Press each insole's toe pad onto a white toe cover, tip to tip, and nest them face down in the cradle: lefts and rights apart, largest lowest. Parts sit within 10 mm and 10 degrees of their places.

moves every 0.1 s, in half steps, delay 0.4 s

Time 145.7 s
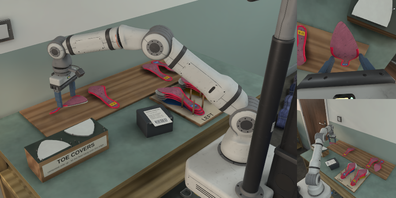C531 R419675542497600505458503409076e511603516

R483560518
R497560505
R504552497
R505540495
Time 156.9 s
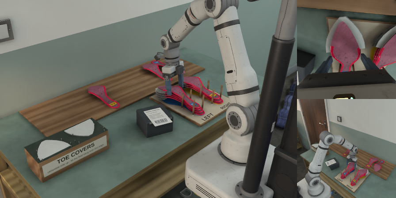C531 R536690589514598486561503579089e565572537

R468466502500472502507
R444480507501450504500
R422492510501432504500
R405498513501416506500
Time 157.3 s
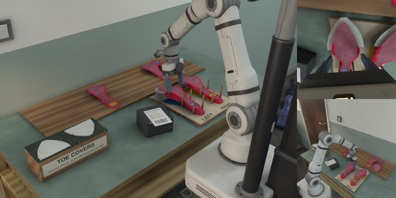C531 R535686589514598486560503580089e566572535

R393500514502406508500
R389500515500402508500
R388500513497400507500
R388500513495400507500
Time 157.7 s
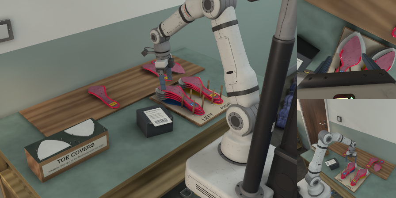C531 R523682591516598492525504597096e562572534

R388500513495400507500
R388500511495400507500
R386500511493400506500
R388500511493402504500
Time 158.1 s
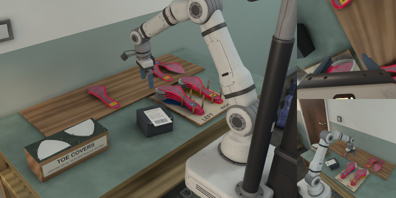C531 R497682594512599502450505586096e549578536

R390502510492402502500
R389504508492400502500
R392508510494402499500
R404524509494414499500
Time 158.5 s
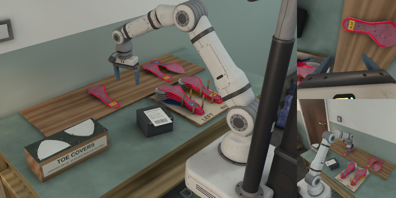C531 R474682596506600503406505533096e537588540

R422538508496428499500
R446538505498450498500
R466528503498468500500
R484514501500486500500
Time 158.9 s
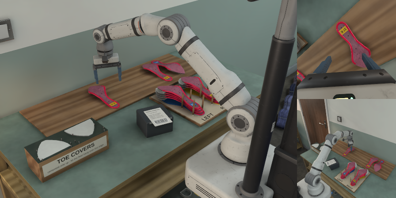C531 R453684598505600502405505468096e524604545

R496504501500496500500
hold
hold
R500500500
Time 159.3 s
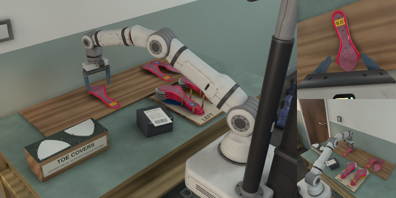C531 R445690599505600501417505445096e518614547

hold
R500512500
R498536500
R498544500
R498532500
